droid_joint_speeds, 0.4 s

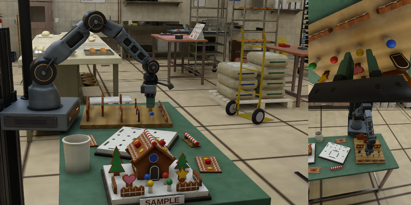R joints -18 41 94 0 45 20, 535 149 79, 1 0 -100, -5 -100 0, 30. Torso joints 539. Base. Camera 551 -1713 559, 0 97 -25, 100 0 1

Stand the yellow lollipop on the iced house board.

[0.00, 0.13, 0.00, 0.00, -0.13, 0.00, 0.79, 0.000, 0.000, 0.000, 0.000]
